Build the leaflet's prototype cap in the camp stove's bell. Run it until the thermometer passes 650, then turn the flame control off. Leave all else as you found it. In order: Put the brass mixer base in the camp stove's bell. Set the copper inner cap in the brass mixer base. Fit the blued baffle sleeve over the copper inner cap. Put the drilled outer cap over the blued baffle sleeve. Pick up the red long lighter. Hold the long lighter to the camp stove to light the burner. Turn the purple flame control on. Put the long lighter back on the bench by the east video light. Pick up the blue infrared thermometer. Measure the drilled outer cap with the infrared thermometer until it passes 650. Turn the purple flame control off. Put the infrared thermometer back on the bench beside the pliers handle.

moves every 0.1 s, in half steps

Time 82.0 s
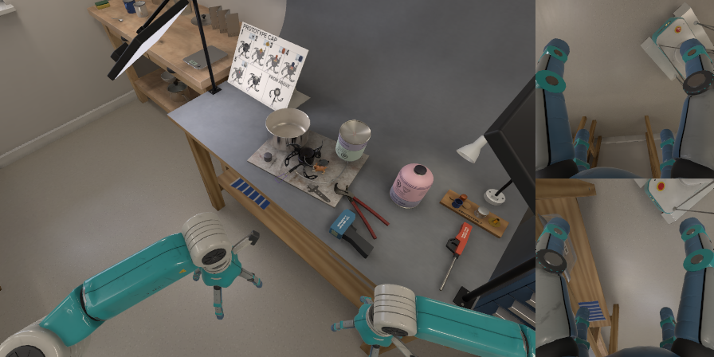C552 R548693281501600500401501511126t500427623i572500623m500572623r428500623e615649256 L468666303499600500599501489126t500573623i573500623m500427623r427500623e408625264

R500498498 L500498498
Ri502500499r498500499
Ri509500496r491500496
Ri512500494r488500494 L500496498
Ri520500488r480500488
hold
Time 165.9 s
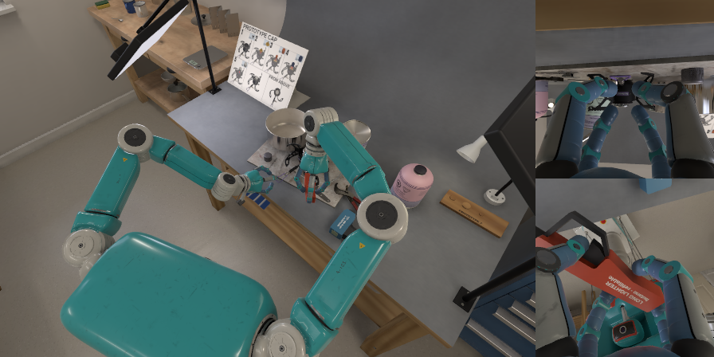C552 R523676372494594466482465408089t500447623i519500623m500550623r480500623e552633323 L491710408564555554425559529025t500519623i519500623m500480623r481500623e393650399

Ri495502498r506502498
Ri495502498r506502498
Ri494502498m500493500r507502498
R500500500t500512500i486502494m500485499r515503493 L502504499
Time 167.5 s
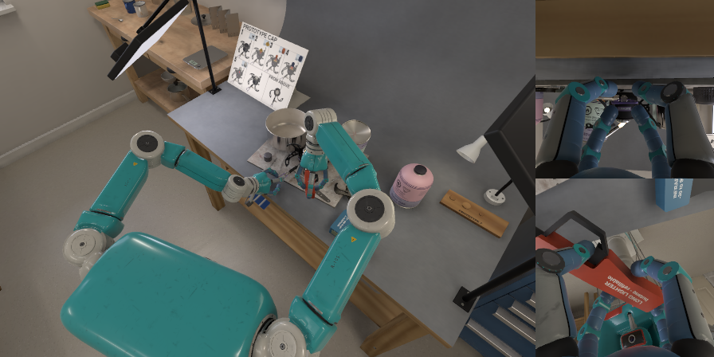C552 R524683381493594467482466408081t500453623i518500623m500547623r481500623e548638329 L497717412564554554425560528025t500519623i519500623m500480623r481500623e399656399

Ri473504482r529505482
Ri473505482m500467492r529505482 Lt500498499i499500500m500501500r501500500
Ri472505482r529505482 Lt500494499i496500500m500504500r504500500
Rt500517497i473505483r529505482 L499496498t500495500
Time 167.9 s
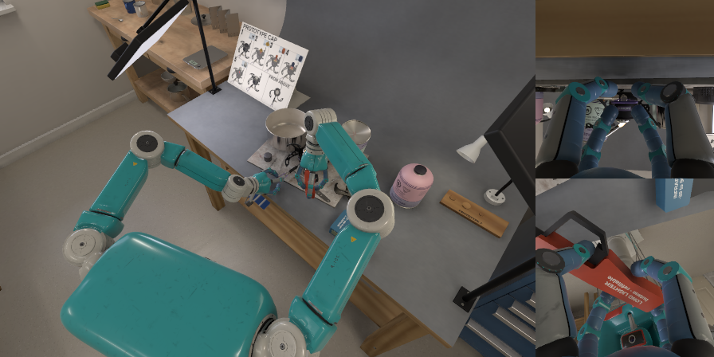C552 R524683381493594467482466408081t500453623i518500622m500547623r481500623e548639329 L497717412564554554425560528023t500517623i519500623m500481623r481500623e399656399

Ri473505483r529505482 Lt500496500i496500500m500504500r504500500
Ri473505483m500466491r529505482 Lt500496500i495500500m500505500r505500500
Ri473505483r529505482 Lt500495500
Ri473505483r529506482 Li495500500m500505500r505500500
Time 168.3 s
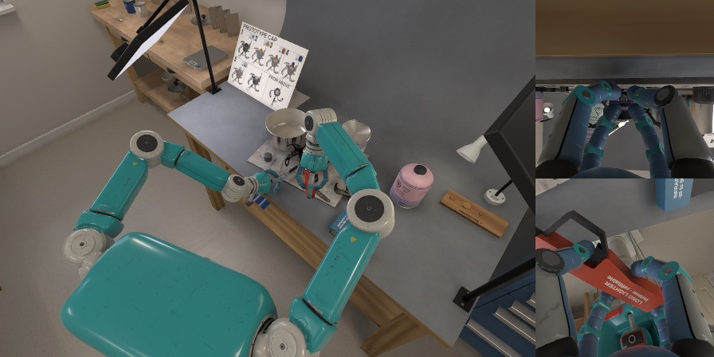C552 R524683381493594467482466408081t500453623i518500622m500547623r481500623e548639329 L497717412564554554425560528012t500512623i514500623m500486623r486500623e399656399

Ri473505483m500467492r529506482 Lt500499500i495500500m500505500r500500499
Ri473506483r529506482 Lt500501500i495500500m500505500r500500499
Ri473506483r529506482 Li499500500m500505500
Rt500516498i473506483r529506482 Lm500505500
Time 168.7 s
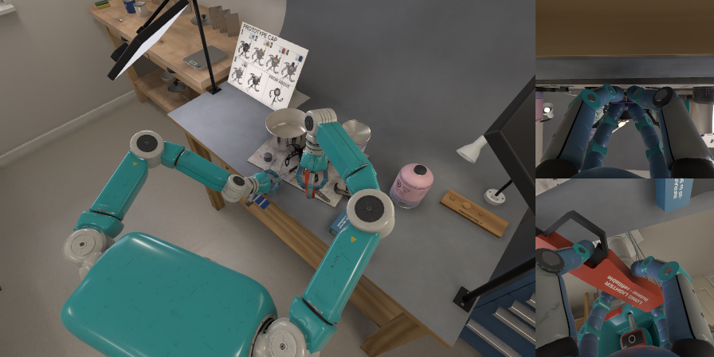C552 R524683381493594467482466408081t500453623i518500622m500547623r481500623e548639329 L497717412564554554425560528008t500512624i510500624m500491623r486500623e399656399

Ri473506483r529506482 Lm500505500
Ri473506483r529506482 Lt500497499i494500498m500503498r503500499
Ri473506483r529506482 Lt500494497i490500495m500506495r507500497
Ri473506483r529507482 Lt500494497i490500495m500506495
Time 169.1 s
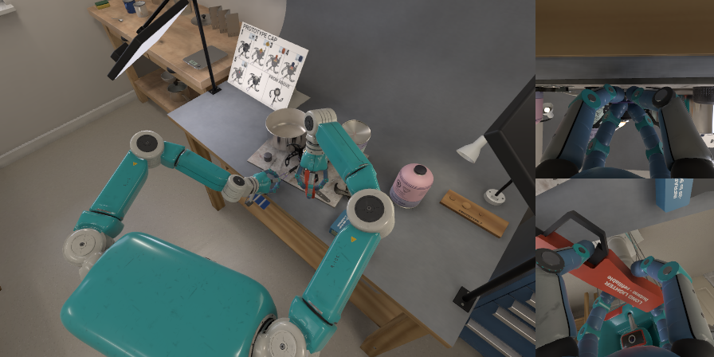C552 R524683381493594467482466408081t500453623i518500622m500547623r481500623e548639329 L497717412564554554425560528002t500511623i509500623m500495622r488500622e399656399

Ri474506483r529507482 L498496497482486483500t500494497i491500495m500507495r507500496
R498496497i474507483r529507482 L498496497455464460500t500496498m500506497
Ri473507483r529507482 L499496498440450449500
Rt500515498i473507483r529507482 L499496498439448447500t500496498r504500498
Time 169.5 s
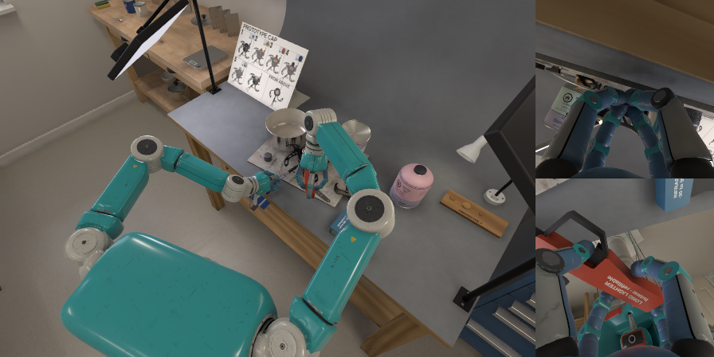C552 R524683381493594467482466408081t500453623i518500622m500547623r481500623e548638329 L497717412565554553440580492000t500508622i506500622m500497621r491500620e396665401

Ri473507483r529507482 L499496496439448447500i493500496
Ri474507484r528507482 L498496497439448447500t500503501i503500501m500496502r496500502
Ri474507483r528507482 L499496498437448448500r500500502
Ri473507483r529507482 L499498496437448448500i502500501
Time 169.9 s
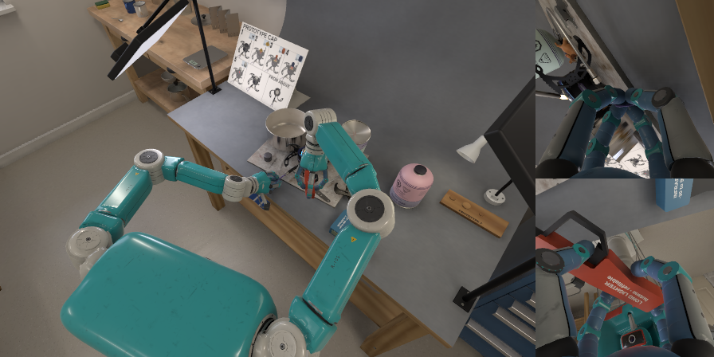C552 R524683380493594467482466408081t500453623i518500622m500547623r481500623e548638329 L497717412565554553488577437002t500510622i509500623m500495622r489500622e393680401

Ri473507483r529508482 L499500496439448447500t500501501i501500501
Ri474508483r529508482 L499500496439446447500r504500501
Rt500514498i474508483r528508482 L499500496453462461500
Ri474508483r528508482 L501498497482484483500r505500500
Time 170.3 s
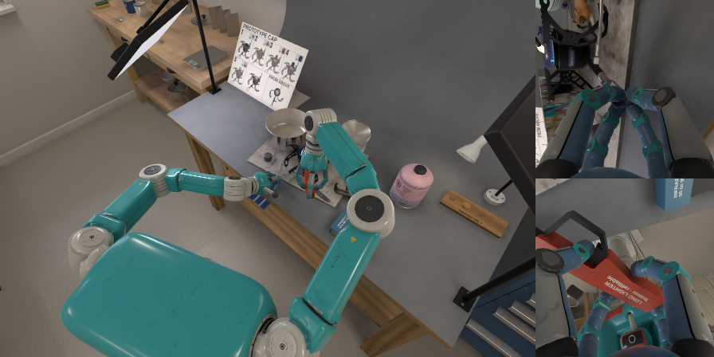C552 R524683380493594467482466408081t500453623i518500622m500547623r481500623e548638329 L497717412564555554537539416005t500511623i510500624m500493623r490500624e392695398

Ri474508483r529508482 Lr507500499
Ri474508484m500466491r529508482 Lt500496499i494500497m500505498r506500497
Ri474508484r529508482 L499496498498498497500t500493496i488500494m500510494r511500493
Ri474508484r529508482 L501496497475480480500t500490495i484500492m500515492r515500490
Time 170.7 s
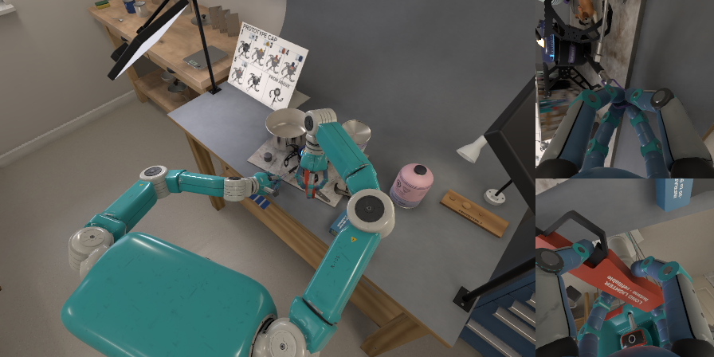C552 R524683380493594467482466408081t500452623i518500622m500547623r481500623e548638329 L497717412564554554540537416001t500508622i508500623m500494623r493500624e392695398

Ri474508484m500467492r529508482 L501498494452460460500i486500492
Ri474508484r529508482 L501496494441450450500
Ri474508484r529509482 L499496496437448448500t500504502i496500501m500503501r504500500
Ri474508484r528509483 L499496498439448447500t500501500i496500498m500504498r505500497
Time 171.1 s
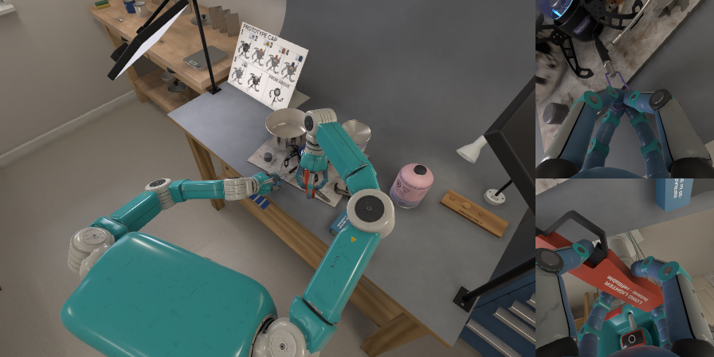C552 R524683380493594467482466408081t500452623i518500622m500547623r481500623e548638329 L497717411564555553571484431000t500507622i508500623m500494623r493500624e394708392

Rt500514499i474508484r528509483 L499496498439448447500t500503502i497500500m500503500r503500500e506534477
Ri474508484r529509482 L499496498439446447500t500499500i494500497m500506497r506500497e501508494
Ri474508484r529509483 L500496500439446447500t500495498i489500494m500511494r511500494e500500500
Ri474508483r528509482 L499496498437448448500t500492496i485500492m500515491r516500491e500500500
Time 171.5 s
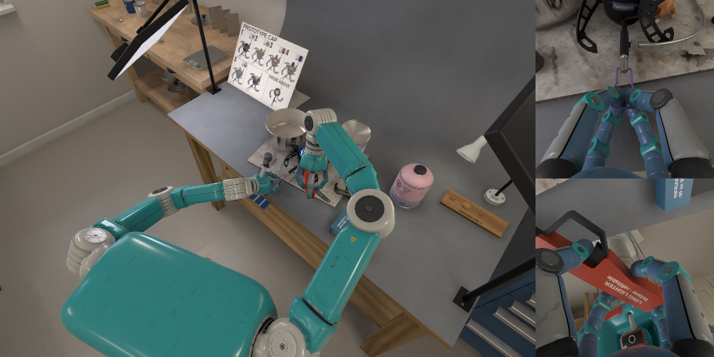C552 R524683380493594467482466408082t500452623i518500622m500547623r481500623e548638329 L497717412564554554572433482001t500508623i507500624m500494624r492500625e395713389

Ri474508484r528509482 L499496498437448448500i486500492e500500500
Ri474508484r528509482 L499496498437446448500e500500500
Ri474508484r528509482 L499496498437446448500t500495497i488500493m500513493r513500493e500500500
Ri474508484r528509482 L499496498437446448500t500496498i490500495m500511494r511500494e500500500
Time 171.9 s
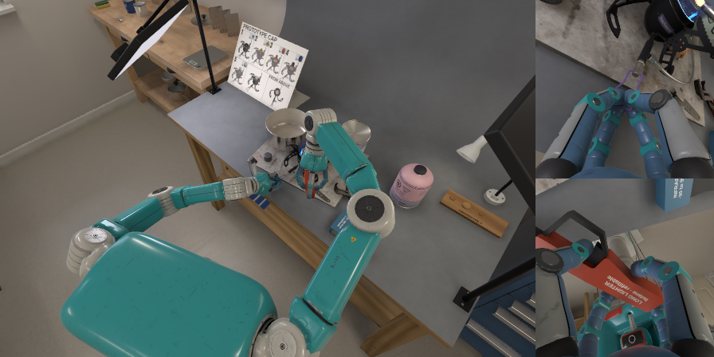C552 R524683380493594467482466408082t500452623i518500622m500547623r481500623e548638329 L497717412564555554535417543000t500507622i506500623m500495624r493500624e395712389

Ri474508484r528509482 L498498497439448447500i489500494m500512494r513500493e500502500
Ri474508484r528509482 L499498496439448447500t500494497i488500493m500513493r514500492e500502500
Ri474508484r528509482 L498498497439450451500t500493496i486500492m500515491r516500491e500500500
Ri474508484r528509482 L499498498460466469500t500492495i486500491m500516490r517500490e500500500
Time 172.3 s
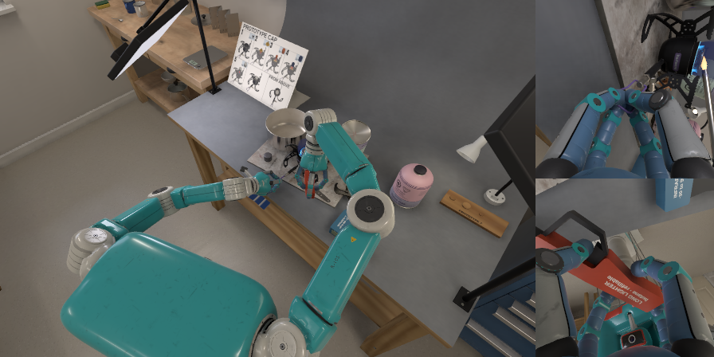C552 R524683380493594467482466408082t500452623i518500622m500547623r481500623e548638329 L497717412565554553482443580000t500507622i505500623m500495624r493500624e395713389

Ri474508484r528509482
Ri474508484r528509482 Lt500495497i489500493m500512493r514500492
Ri474508484r528509482 L499496498500500500500t500499499i496500497m500506496r508500496
Rt500513498i478508487m500472494r524509486 Lm500505497r507500496
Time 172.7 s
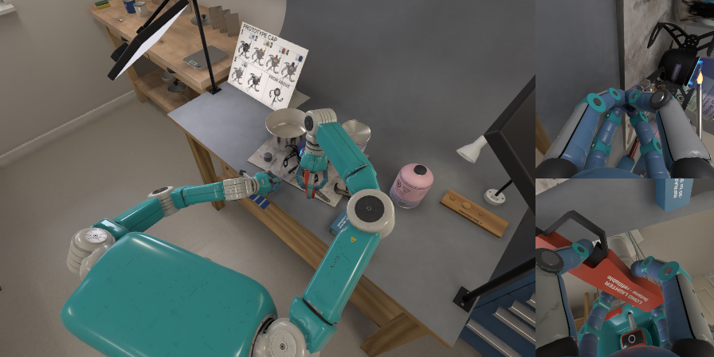C552 R524683380493594467482466408082t500452623i518500622m500547623r481500623e548639329 L497717412564555554474449582000t500508622i505500623m500495624r493500624e395713389

Rt500509499i484507492m500480497r518507491 Lt500501500i500500498m500501498r503500497
Rt500506499i487505494m500484498r515506493 Lt500507500i509500499m500492499r494500498
Rt500505500i490504496m500488499r512505495 Lt500512501i515500500m500485499r487500499
Rt500505500i492504496m500490499r510504496 Li515500501m500485500
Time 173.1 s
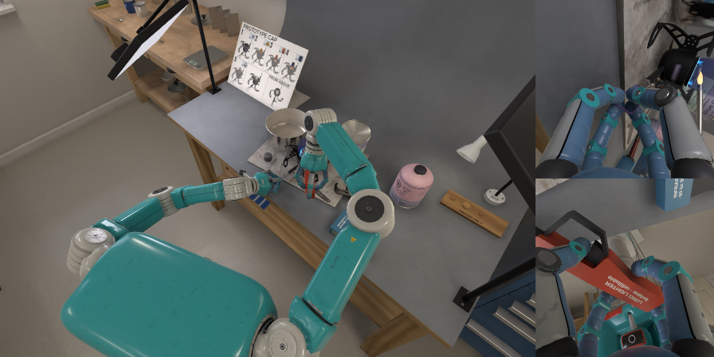C552 R524683380493594467482466408085t500449622i518500623m500548623r480500623e548639329 L497717412564555554474449582011t500514623i512500622m500489623r489500623e395713389

Rt500505500i493503497m500492500r508503497 Lr490500500
Rt500505500i494503497m500493500r507503497 Li504500500m500495500r495500500
Rt500504500i494503498m500493500r507503497 Li501500500r498500500
R499496496i495502498m500494500r506502498 Li499500500
